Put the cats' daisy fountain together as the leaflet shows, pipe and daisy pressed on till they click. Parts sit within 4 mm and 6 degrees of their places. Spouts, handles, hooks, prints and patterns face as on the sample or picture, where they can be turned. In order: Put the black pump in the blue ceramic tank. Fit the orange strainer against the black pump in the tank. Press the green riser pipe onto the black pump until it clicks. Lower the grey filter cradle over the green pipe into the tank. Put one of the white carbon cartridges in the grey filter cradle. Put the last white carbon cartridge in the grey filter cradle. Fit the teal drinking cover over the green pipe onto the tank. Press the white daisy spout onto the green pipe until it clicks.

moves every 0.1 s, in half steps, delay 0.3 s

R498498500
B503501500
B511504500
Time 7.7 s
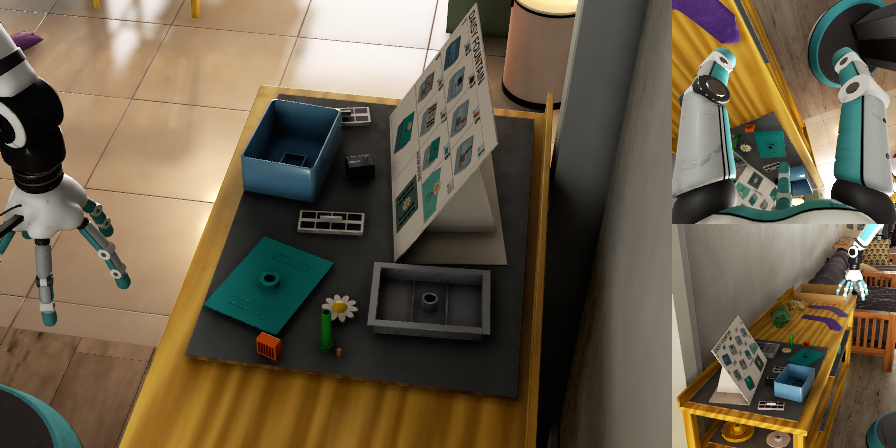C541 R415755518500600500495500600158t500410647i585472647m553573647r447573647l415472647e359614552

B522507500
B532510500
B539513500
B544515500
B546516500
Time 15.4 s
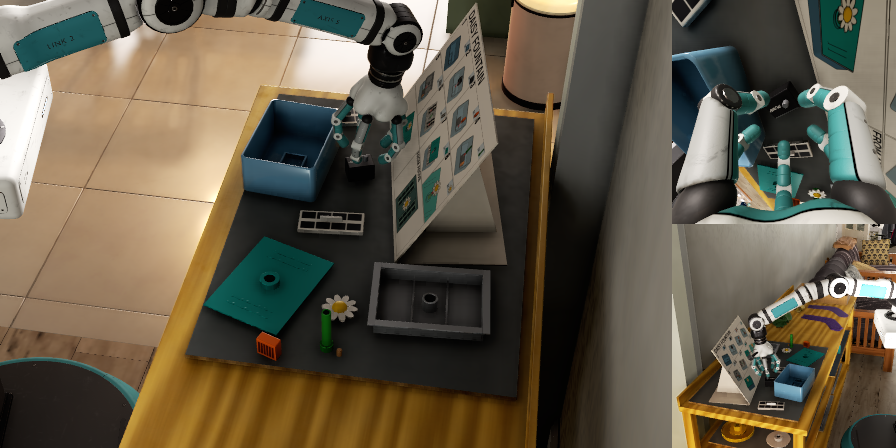C541 R518811657481598502521506402064t500460647i538488647m523532647r476532647l462488647e440713622

hold
hold
R498494496
hold
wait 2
R494514500500500502500
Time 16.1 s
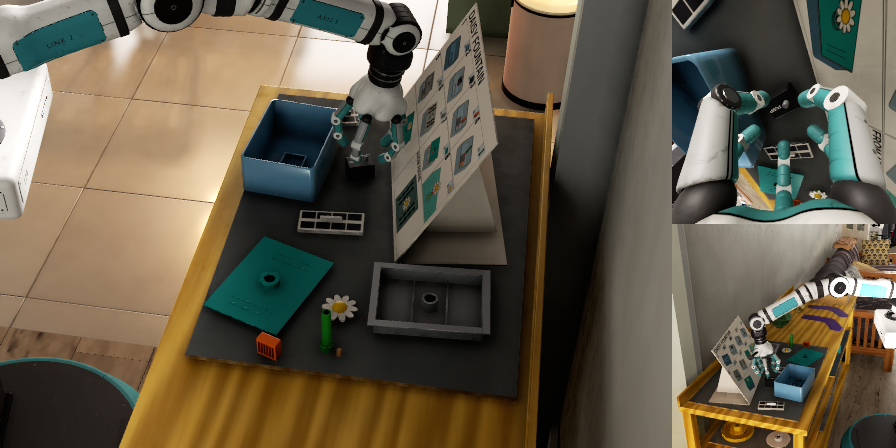C541 R518811657482598502521506402064t500460647i538488647m524532647r476532647l462488647e440712622

R490528502
R488540504
R488542502
R492534500
R496522498500500500500
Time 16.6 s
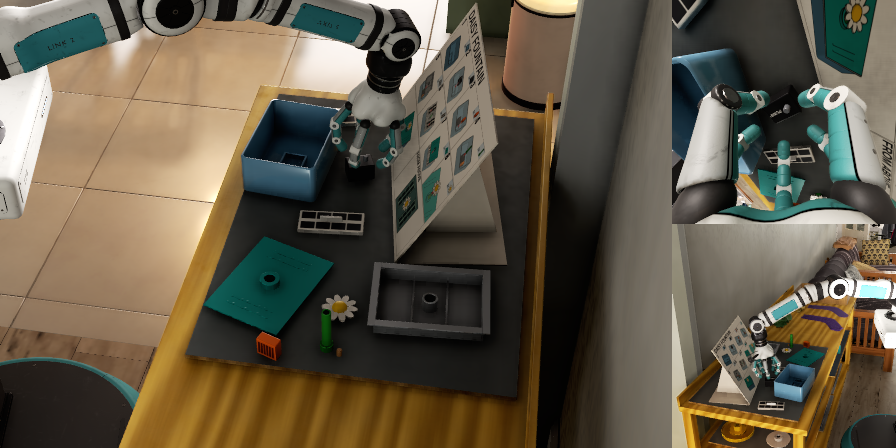C541 R517815658481598502521506402064t500460647i538488647m524532647r476532647l462488647e441714623

R498510498
hold
hold
R498498498t500503500i498501500m498498500r502498500l502501500
Rt500506500i495502500m497495500r503495500l505502500
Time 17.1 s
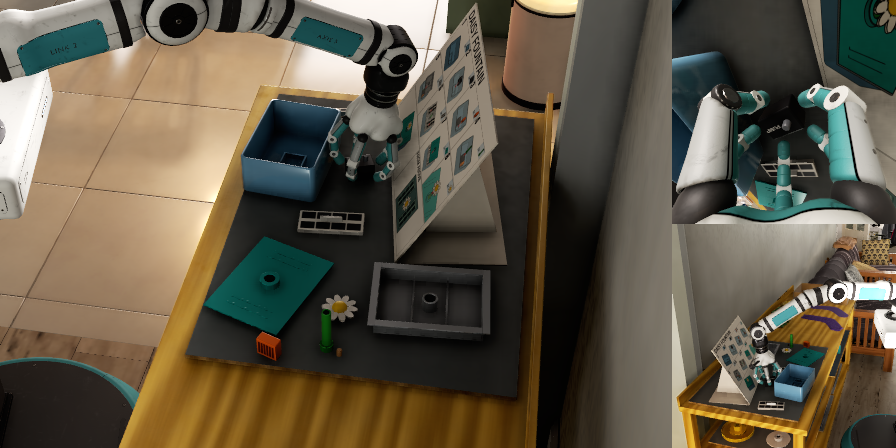C541 R516822658481598502521506402064t500460647i538488647m524532647r476532647l462488647e441719623

Ri495502500m497495500r503495500
Rt500506500i495502500m497495500r503495500l505501500
Rt500506500i495502500m496495500r504496500l506501500
Rt500506500i495501500m496496500r504496500l506502500
Rt500506500i499500500m496495500r504495500l501500500
Rt500506500m496495500r503495500l500500499
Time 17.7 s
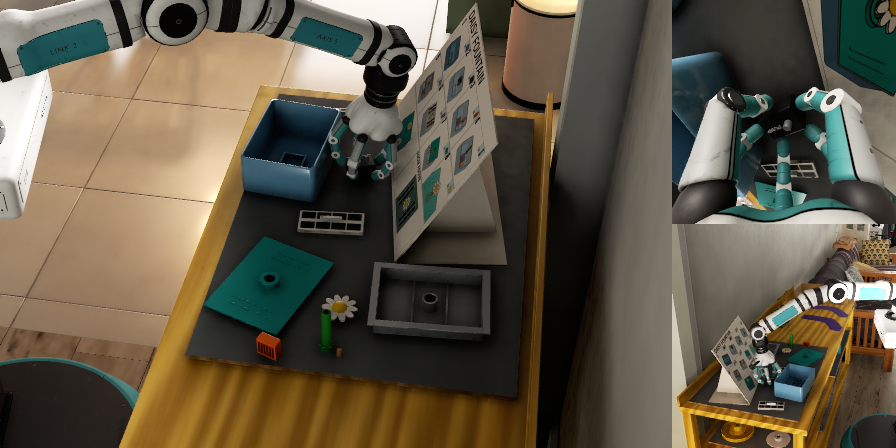C541 R516822658481598502521506402052t500466647i533490647m520527647r480527647l466489647e441719623

Rt500506500m496495500r503495500
Rt500502499i496501499m498497499r501498499l504501499
Rt500505497i491502497m496494496r504494496l510503497
Rt500508495i487504495m493490494r507490494l514504495
Rt500510495i486504494m492488493r508489494l515505494
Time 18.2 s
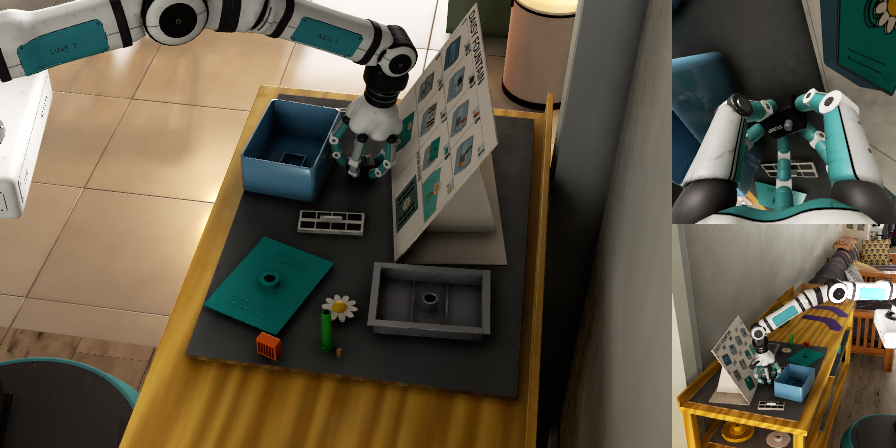C541 R517822658481598502521506402038t500473648i532490647m516522648r484522648l467489647e441719623

Rr507490495l514504495
Rm493489494
Rr506490495
hold
R498494498
R498482498
R496468498
R494448498500492498500
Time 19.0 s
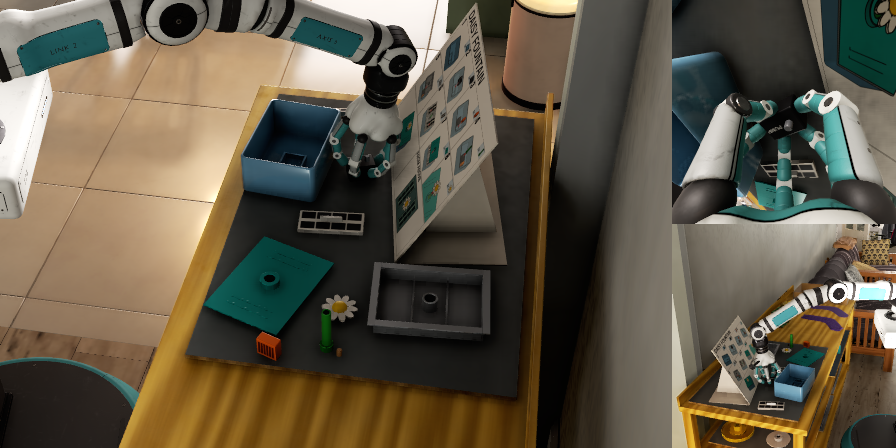C541 R516822658481598502521506402036t500474646i531491647m515521646r485521646l469490647e441719623

R490434498500480498500
R480430501500460496500i486503495m494489495l514503495
R470434501500444496500
R454438504498438496500
R438450506496436498500
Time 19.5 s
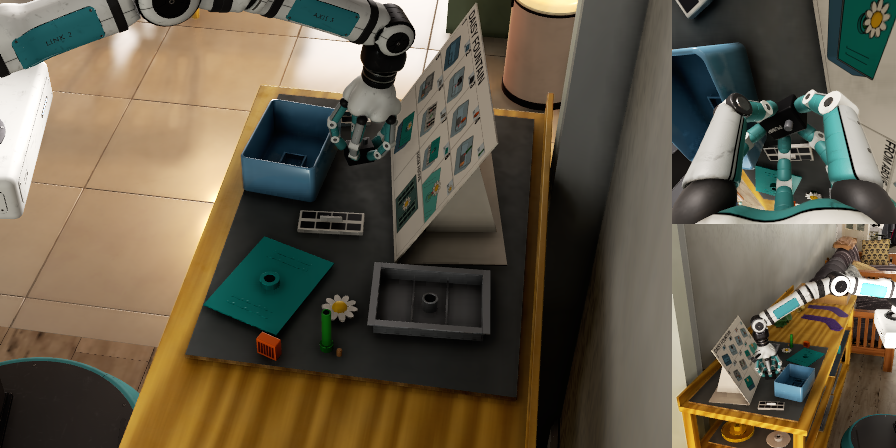C541 R515811658482598500531506405036t500474646i531491647m515521646r485521646l469490647e439710623

R420472511496434500500
R408492512498436502500
R412504511498442502500r505489495
R424510509498448502500
R444512508498462504500
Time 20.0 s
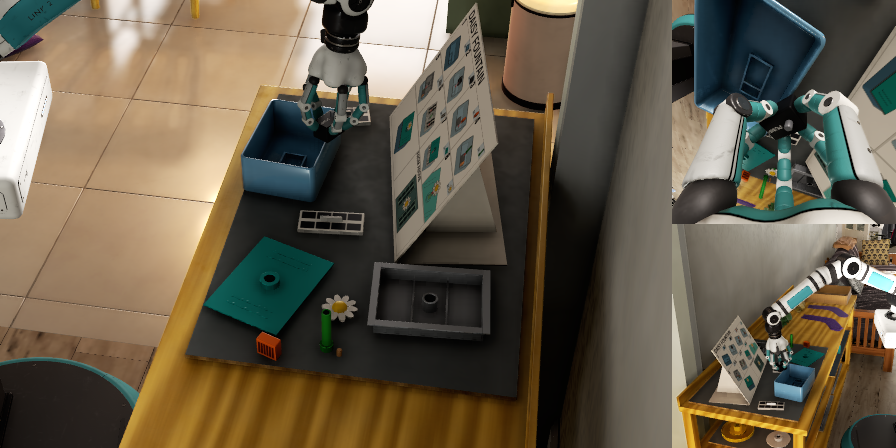C541 R499799660488599489579503439036t500474646i531491647m515521647r485521646l469490647e429689626

R464506505498476502500
R484502501498488502500
R494498498
Rm495488494r505490495l514503495
hold
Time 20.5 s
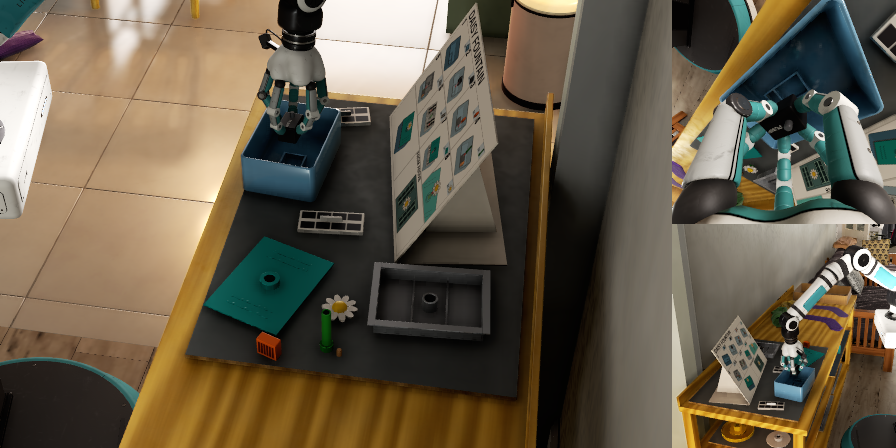C541 R484802662491598483596504472036t500474646i531491647m515521647r485521646l469490647e420680629

R498500498
R498512498496500496500
R498528500492500492500
R496546500490498490500
R496554500490498490500
R498548500
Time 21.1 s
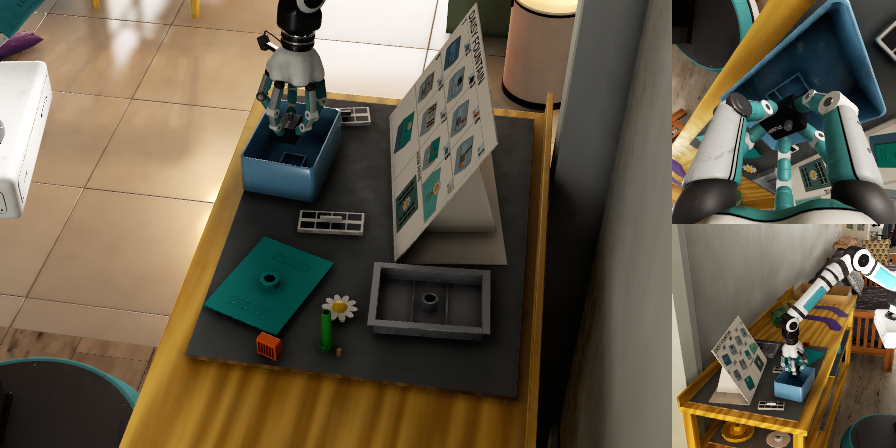C541 R484803662492598482596503473036t500474646i531490647m515521646r485521646l469490647e420680630

R498534498498500498500
R498518496498500498500
R498508498
R496504502
R496504504
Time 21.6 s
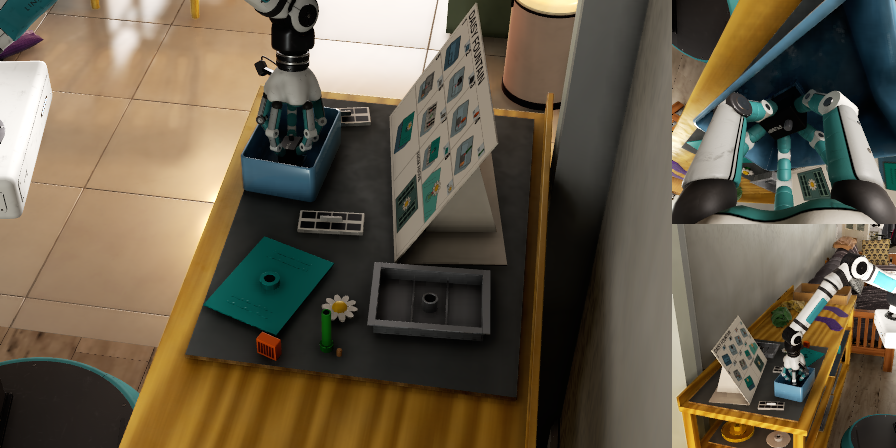C541 R484816662497597474596496474036t500474646i531490647m515521646r485521646l469490647e422687635

R496504506
R494504504502500500500m495489495r504490496l514502495
R496506502504500502500
R498510498506500504500
R500514494510500506500
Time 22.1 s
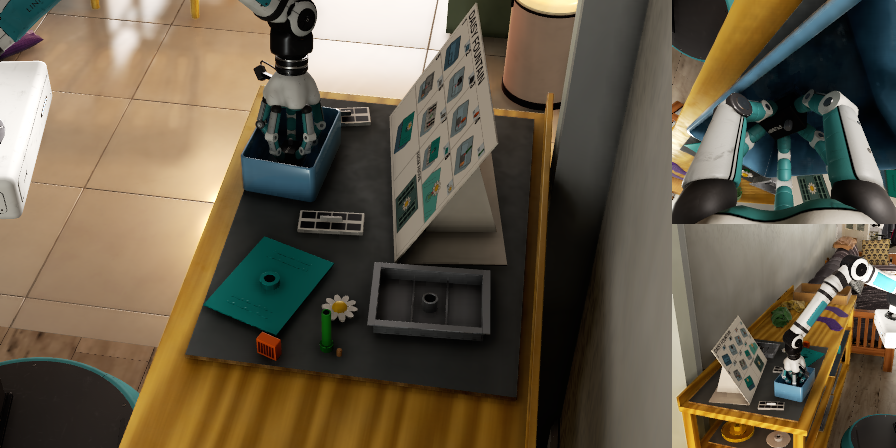C541 R483818663498597474596495474036t500474646i531490647m515521646r485521646l469490647e423689636

R500516492512500508500
R500510494510500506500
R498502496
hold
hold
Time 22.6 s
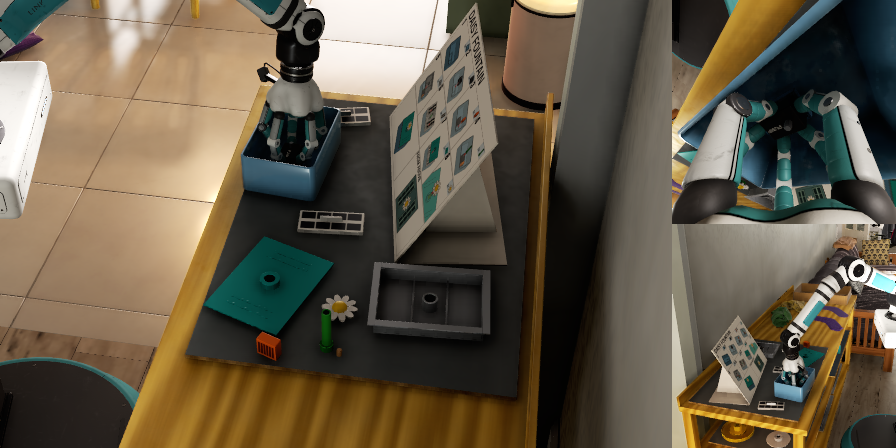C541 R484821663492598481597503474036t500474646i531490647m515521646r485521646l469490647e425690634

Rt500508497i489502496m497492496r503493497l511502496
Rt500503499i496501499m499497499r501497499l504501499
Rt500499500i501500500m500501500r500501500l499500500
hold
Rt500499500m501500500r499500500
Rt500499500i501499500m501500500r499500500l499499500
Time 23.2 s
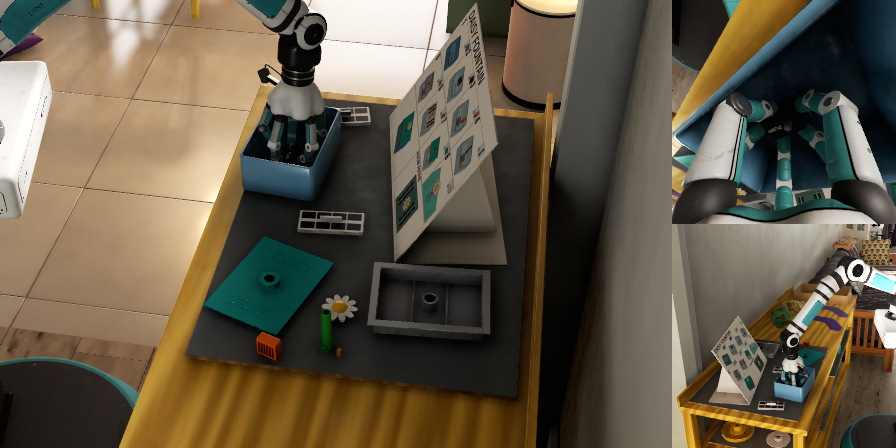C541 R484821663491598484596504474037t500473647i531490647m515521647r485521646l468490647e425690633

Rt500497500i503499500m502502500r498502500l497499500
Rt500496500i504498500m503503500r497503500l496498500
Ri503499500l498499500
Ri500499500m501501500r499501500l501500500
R498494500i498501500
R498486500i497501500l503501500
R498474498i497501500l503501500
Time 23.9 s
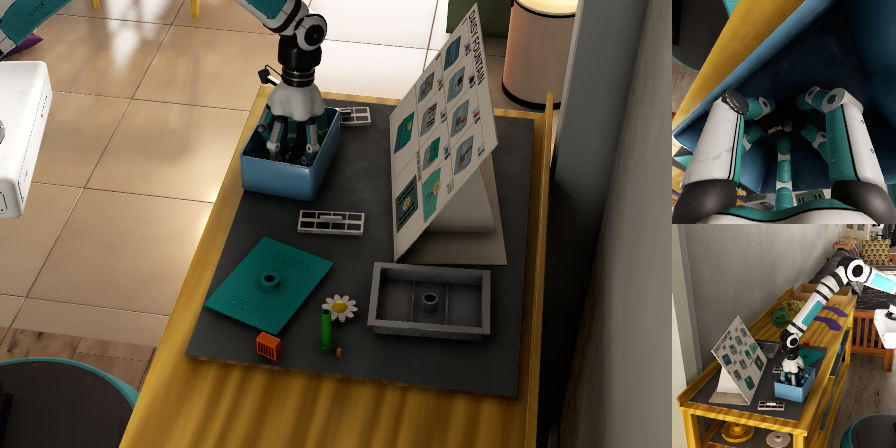C541 R484821663491598483596504474045t500469647i536489647m518525647r482525647l464488647e425690633

R498460496t500499500m501501500r499501500
R498446498r499502500
R498434498
R498426498l501500500
R500436498
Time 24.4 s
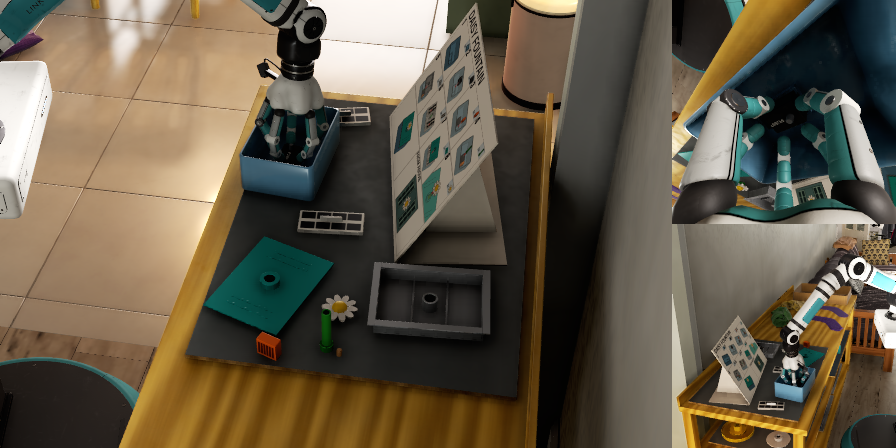C541 R484816663491598483596504474047t500468647i533490647m519525647r482525647l467489647e424687632

R500456498
R500478498
hold
R498498498
hold
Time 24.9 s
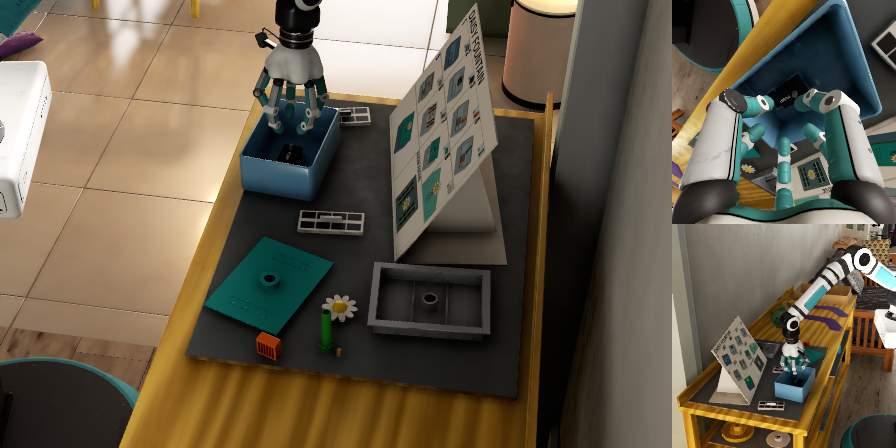C541 R484801663491598484596504474050t500467647i532490647m519526647r481527647l468490647e419679629

R498496498
R500488488
R499478478
R499474474
R499476478
R499486486
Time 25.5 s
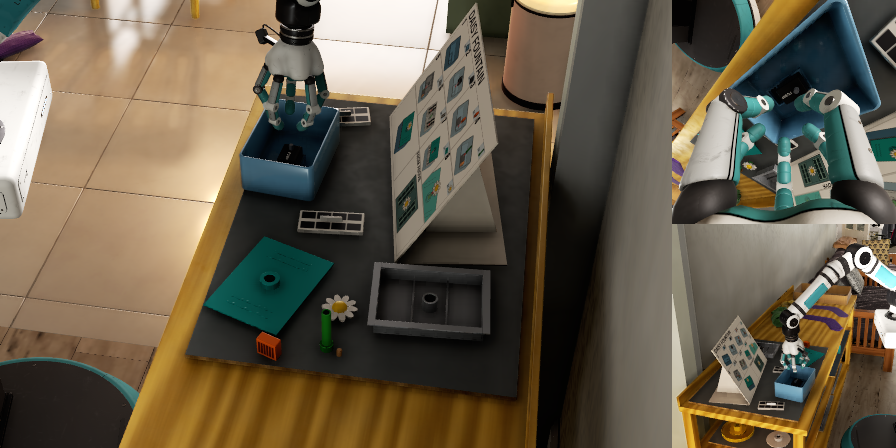C541 R484799661491598483596504474050t500467647i532490647m519526647r481527647l468490647e418678629

hold
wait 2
Rm500501500l499500500
Rt500492502i511496503m505507502r495507502l488496503
Rt500474505i537488504m516522505r484521505l466489504
Rt500456503i561480494m525534503r474536503l443482496
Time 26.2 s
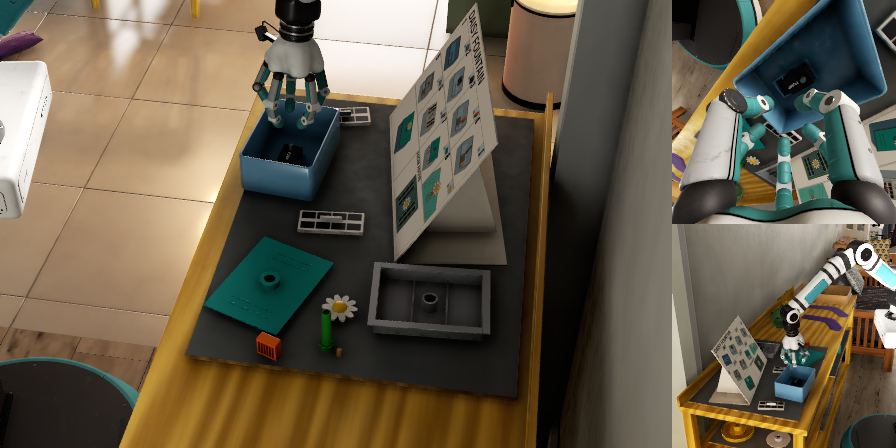C541 R484795658491598483596504474050t500467647i532490647m519526647r481527647l468490647e417675626

Rt500457498i565479481m525535498r473537497l440481486
Rt500469495i545485479m519527495r481527495l458486484
Rm511515495l479493488
Ri510497492l488496491
Rt500498499r499501499l490497492
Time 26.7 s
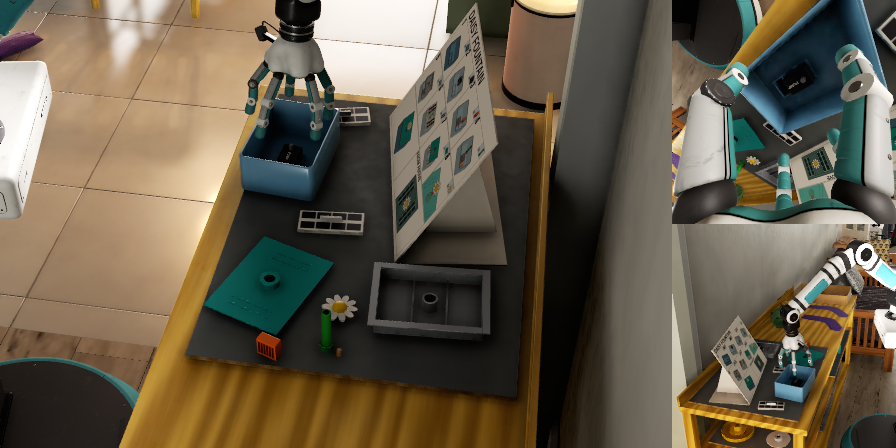C541 R484795658491598483596504474141t500420650i597468641m545562650r454564650l407470644e417675626

R498498494t500505500m500499500r501499500
R497500480t500510499m497496500r503496499
R497502462502502498500t500512500m495493500r504494500
R495506436506504496500t500510500m494492500r505492500
R495510414508504496500t500507500m494492500r506492500
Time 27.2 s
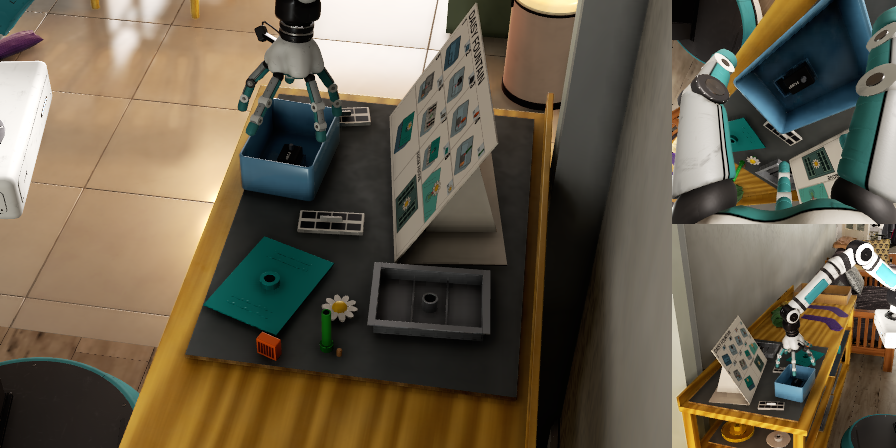C541 R484795657491598483596504474158t500414647i612464629m552572647r448572647l388464630e417675626

R494512400508504496500t500505500m494492500r506492500
R494512394510504496500t500504500m494491500r506492500
R492512390510504496500t500504500m493491500r506492500
R492514390508504494500t500505500m493491500r506492500
R494514390508504494500t500506500m493491500r506492500
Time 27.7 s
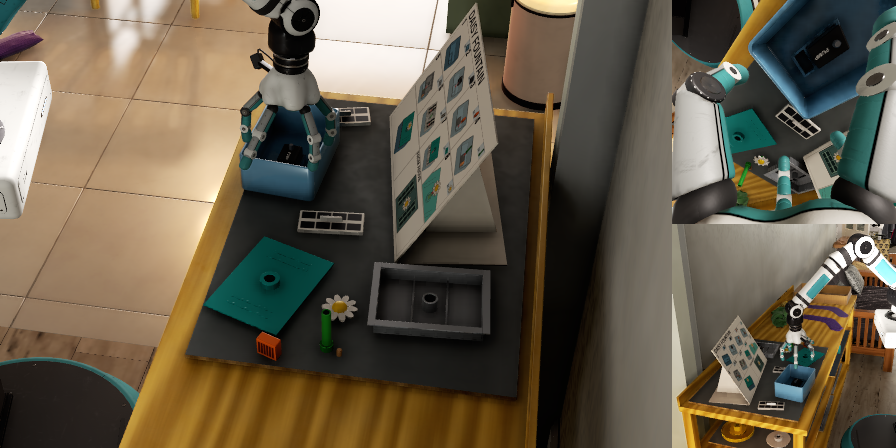C541 R483798637494599489596503471130t500428647i613464629m543559647r457560647l388464630e416669616

R494514390508504496500t500507500m493491500r506491500
R494514390508504496500t500508500m493491500r506491500
R494514392510504496500t500508500m493491500r506491500
R494512390510504496500t500508500m493491500r507491500
R494514390508504496500t500508500m493490500r507491500
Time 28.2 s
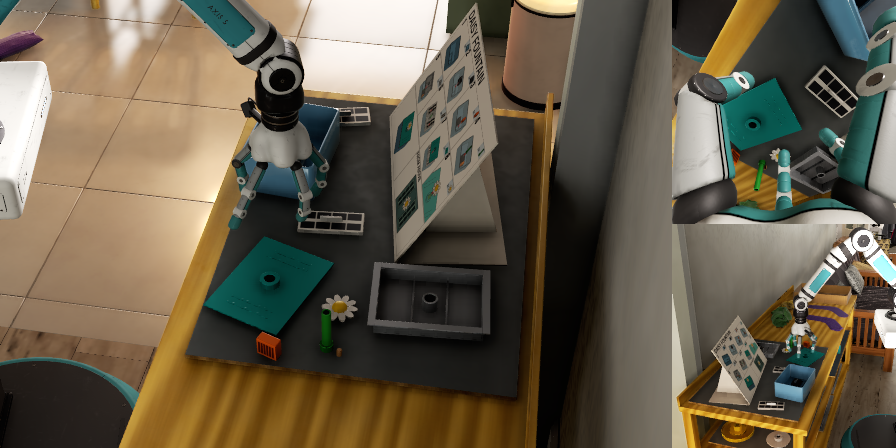C541 R482802608498600498595501468102t500437647i613464629m533545647r466547647l388464630e415664601

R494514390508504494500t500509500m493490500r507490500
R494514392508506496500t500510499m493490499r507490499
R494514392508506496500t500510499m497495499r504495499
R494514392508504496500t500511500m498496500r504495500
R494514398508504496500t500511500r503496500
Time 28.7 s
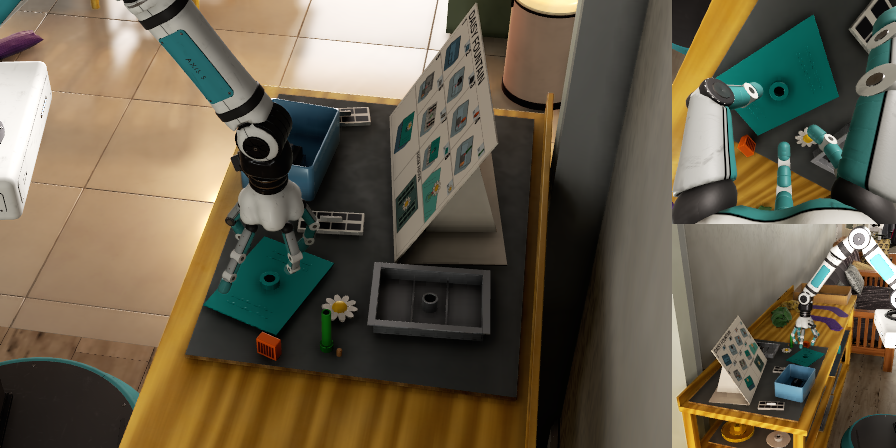C541 R481806578503600508593500464071t500450647i613464629m522531647r476533647l388464630e415664585

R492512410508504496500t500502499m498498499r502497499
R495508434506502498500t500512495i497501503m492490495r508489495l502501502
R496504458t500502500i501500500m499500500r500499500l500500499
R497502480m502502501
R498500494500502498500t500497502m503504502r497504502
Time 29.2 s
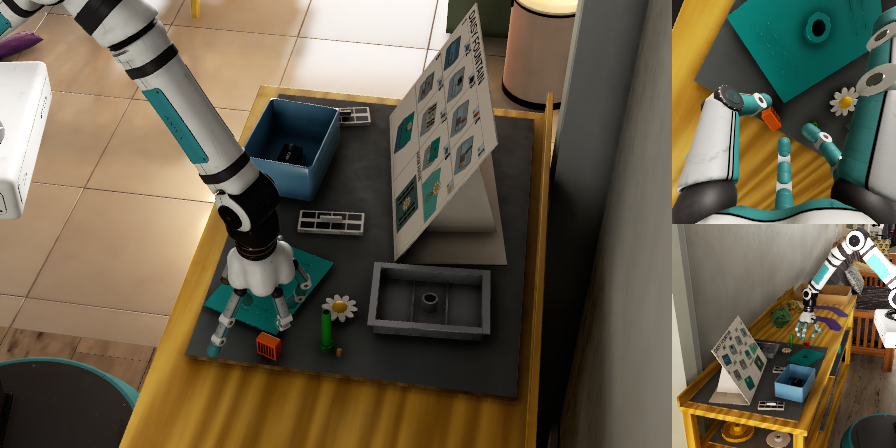C541 R479810552507598516592500460051t500463646i613464629m519526646r481526646l388464630e416669569

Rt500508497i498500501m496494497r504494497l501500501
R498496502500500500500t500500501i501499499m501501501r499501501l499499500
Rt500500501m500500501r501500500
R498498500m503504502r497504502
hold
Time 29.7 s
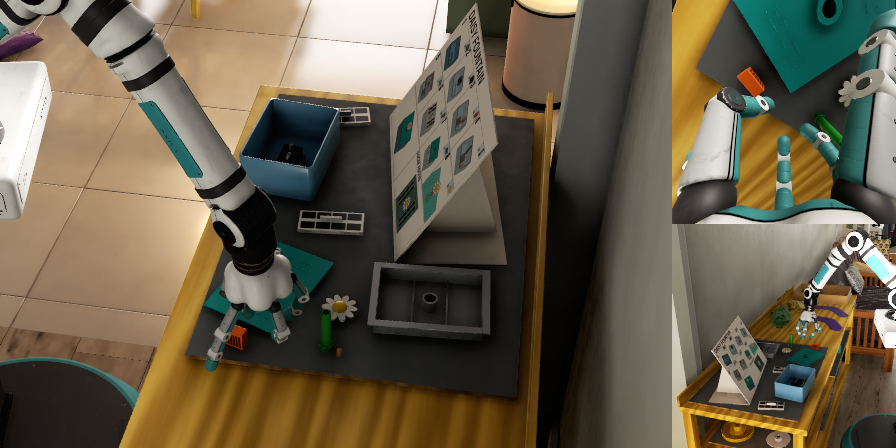C541 R479811548508598517591500460041t500470644i610464632m516522645r483522645l388464630e416671565

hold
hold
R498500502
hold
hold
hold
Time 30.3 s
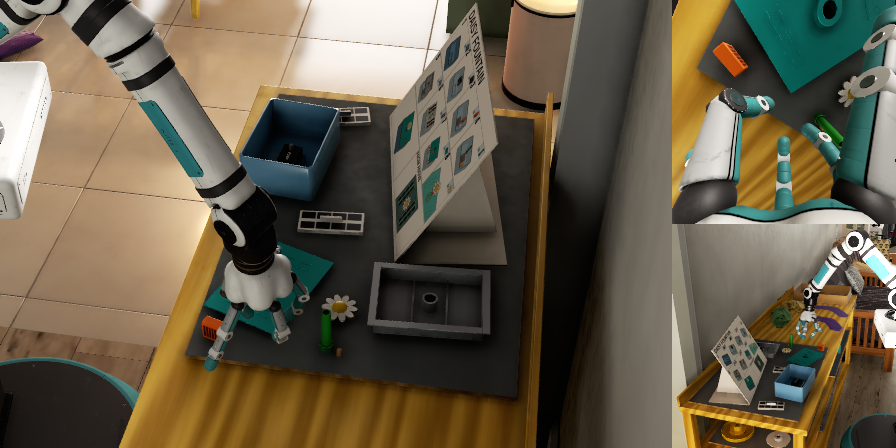C541 R479811548507598517592500460048t500468646i613463629m519526647r481526647l387463629e416670565

R486498505
R470498511500498500500
R449498520500496500500
R435498525500494500500
R429498527500494500500
R433498527500494500500
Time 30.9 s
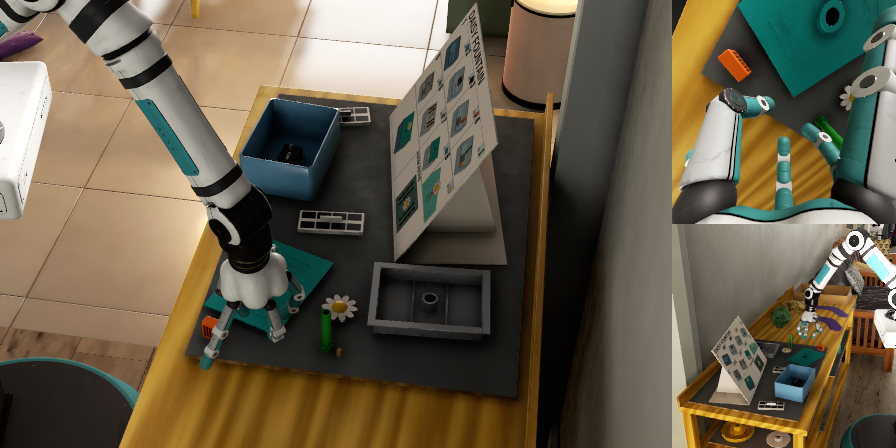C541 R476811549507598517592500460048t500468646i613463629m519526647r481526647l387463629e415669566

R447498520
R464498513500498500500
R482498507
R494498502
hold
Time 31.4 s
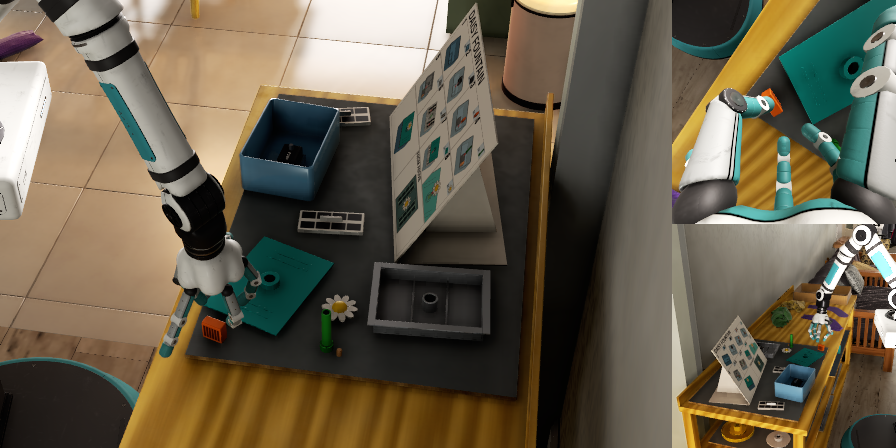C541 R460811556507598517594499465048t500468646i613463629m519526647r481526647l387463629e408662569

hold
R498512500
R498528500
R500538498
R500542500
R498536500
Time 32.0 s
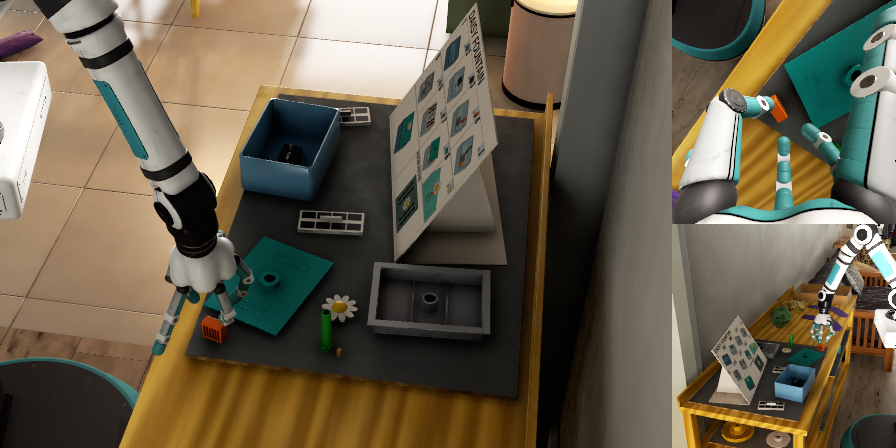C541 R457812557507598517594500465048t500468646i613463629m519526647r481526647l387463629e407662569

R498524500
R498510498
hold
hold
Rt500501500m499498500r502498500
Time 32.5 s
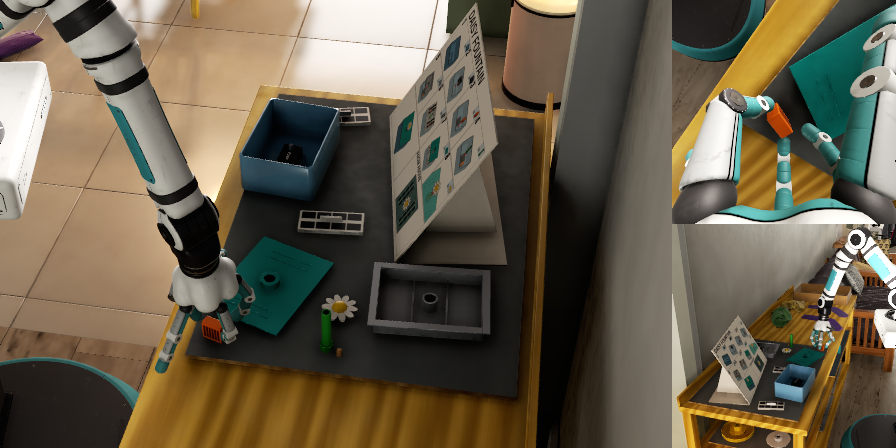C541 R458822557506598517594500465048t500468646i613463629m519526647r481526647l387463629e414668565

Rt500504500m497496500r504496500
Rt500508500m495493500r505493500
Rt500510501m494491500r506491500
Rt500509501m497496500r503495500
Rt500498500m497495500r500499499
Rt500504497i499500501m499498499r503495497
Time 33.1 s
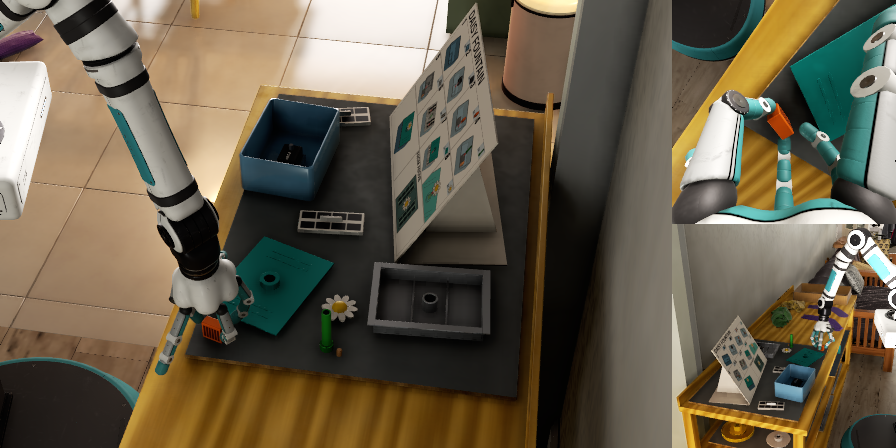C541 R458822557507598517594500465040t500472646i613463629m516523647r484523647l387463629e414669565

Rt500508495i497501503m497496497r505491495l503501503
Ri493503506r505492496l507503506
Ri493503507l507503506
Ri494502505l506502505
Ri494502505l506502505
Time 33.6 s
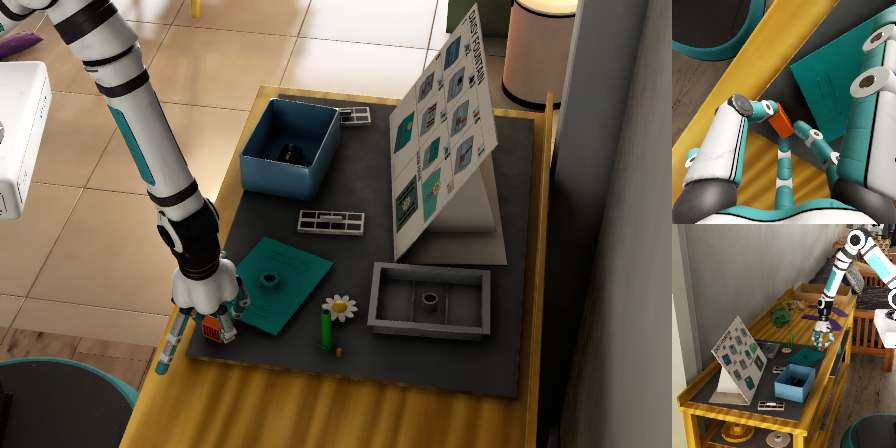C541 R458822557506598517594500465031t500475647i612463630m512516646r485521647l388463630e414669565

Ri494502504r505491496l506502504
R498496500i494502504l506502504
R498482500
R498466502500496500500i495501503r504491496l506502503
R500450512496478496500
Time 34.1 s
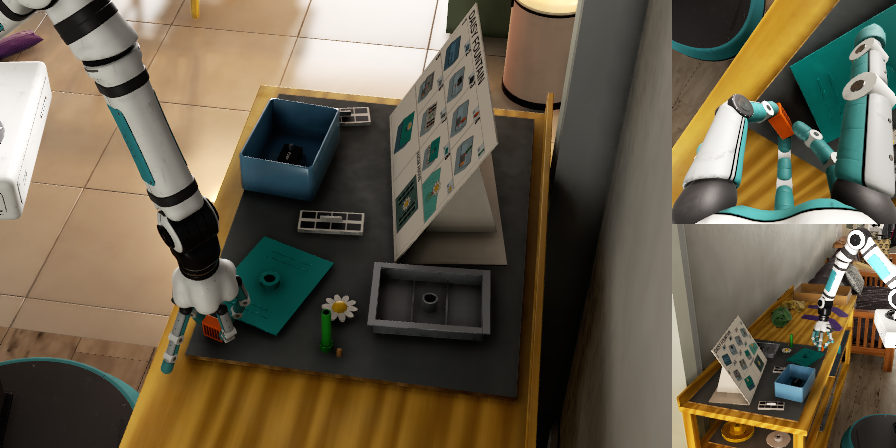C541 R458822557507598517594500465030t500475647i602467638m511515645r486521647l398467638e414669565

R505444522494456494500i496501502l506502503
R505450530492440492500i497501501l506502503
R505460534490428492500
R507468538488424492500i497501502m499500500
R508472540490424492500i496502502
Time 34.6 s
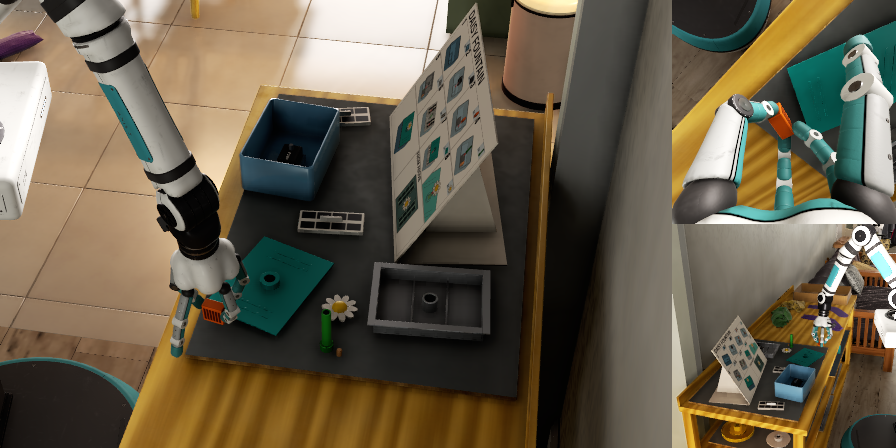C541 R458813559506599515598497481030t500475647i595469643m511515645r485521647l406470643e408662570

R510476544490424494500
R510478552490424494500
R514480559490424496500
R515482567490424498500
R517484575492424498500
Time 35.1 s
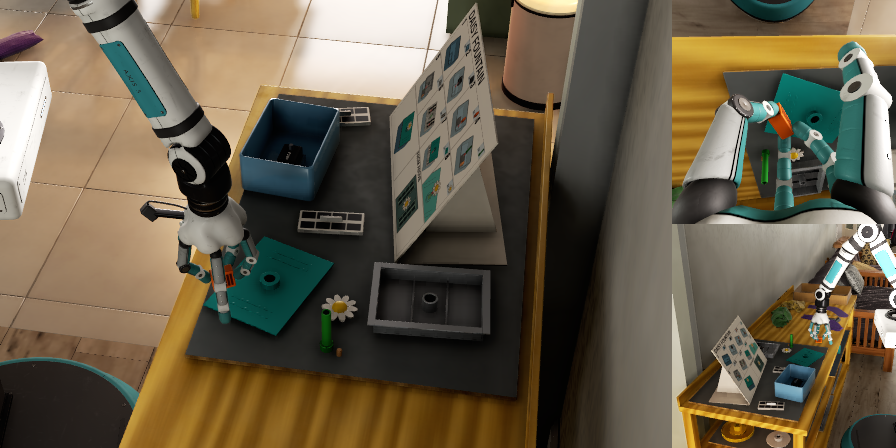C541 R460804569504600509586492550030t500475647i590471645m511515645r485521647l411471645e404657579

R519486583492424498500
R522488593490424500500
R522490599490424502500
R522492601492424502500
R524494599494424504500
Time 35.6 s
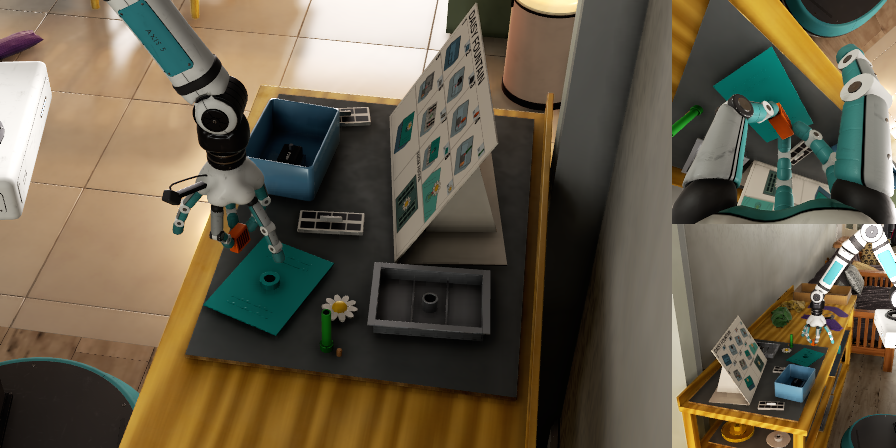C541 R465800589503600502530498595030t500475647i589471645m511515645r485521647l411471645e403656590

R522496595494424506500
R522496591492424506500
R519498587492426506500
R517500585494426508500
R517504583494424510500
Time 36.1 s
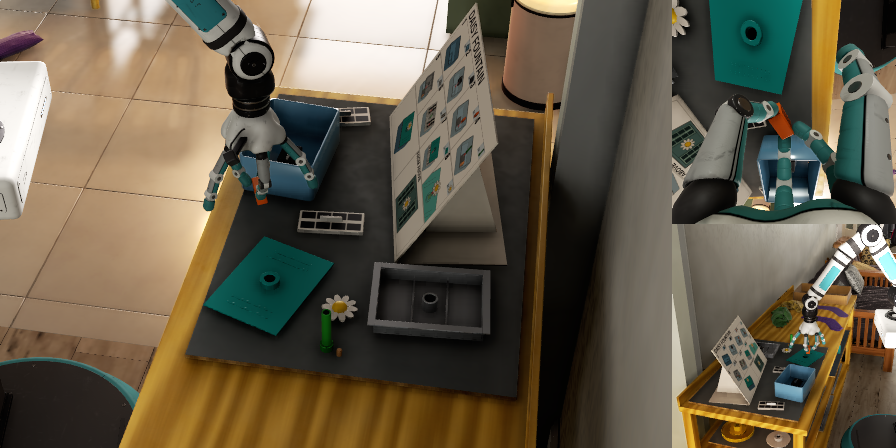C541 R472798616500600494459506591030t500475647i589471645m511515645r485521647l411471645e407659604

R517506583494424512500
R515508579494430512500
R513508570496438510500
R508506552498452508500
R505502534498468506500
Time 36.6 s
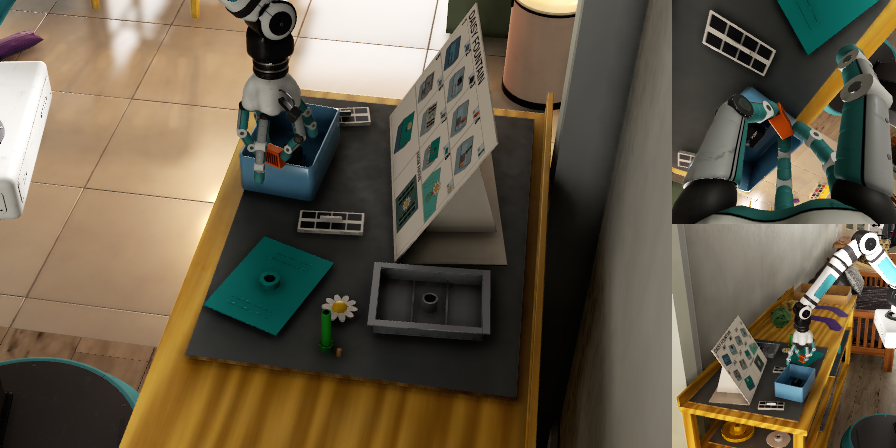C541 R477799640498599486409504541030t500475647i589471645m511515645r485521647l411471645e412666617

R501500516500486502500
hold
R498498498
R500498498500500500500
hold
